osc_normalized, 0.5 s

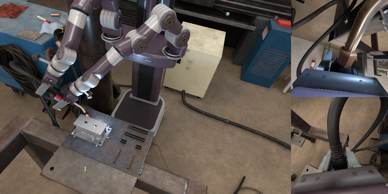R 542 -319 868, 37 -54 -75, -88 -46 -10, 41. L 532 -269 778, 43 -67 -61, 86 52 3, 47. Base. Camera 982 287 1528, -65 -16 -74, -33 94 8

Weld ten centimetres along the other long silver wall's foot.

[-0.005, -0.032, 0.011, -0.002, -0.017, -0.001, 0.34, 0.000, -0.033, 0.001, -0.006, -0.015, 0.005, 0.21, 0.000, 0.000, 0.000]
